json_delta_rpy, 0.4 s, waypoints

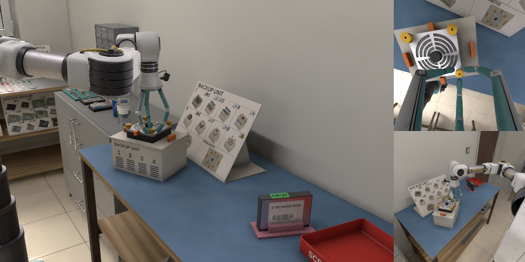R 516 -211 1001, 0 0 -100, -19 -98 0, 29, tips 0 -21 200, 18 10 199, -18 11 200. Base. Camera -35 -1371 1463, 50 79 -35, 85 -53 1

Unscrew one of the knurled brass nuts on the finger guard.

{"arm": {"position": {"x": 0.1, "y": -0.2, "z": -0.2}, "rotation": {"roll": 0.0, "pitch": 0.0, "yaw": 0.1}, "grip": 0.02, "thumb": {"thumb_x": 0.0, "thumb_y": 7.6, "thumb_z": -0.9}, "index": {"index_x": -5.7, "index_y": -3.4, "index_z": -0.9}, "middle": {"middle_x": 6.8, "middle_y": -4.2, "middle_z": -1.0}}}
